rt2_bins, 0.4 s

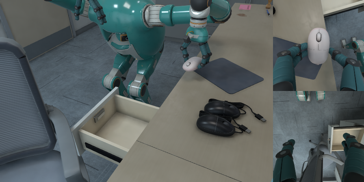R 434 67 437, 0 0 -100, 0 100 0, 126, tips 0 -75 146, 12 74 147, -12 74 147. L 383 538 296, 4 0 -100, -29 -96 -1, 53, tips 0 35 145, 12 -35 147, -12 -35 147. Camera 1180 753 740, -69 -43 -58, -49 87 -6

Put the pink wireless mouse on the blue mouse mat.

0 128 128 128 128 128 128 0 128 128 128 128 128 128 128 128 128 91 194 127 126 125 108 178 128 128 128 128 128 128 128 128 128
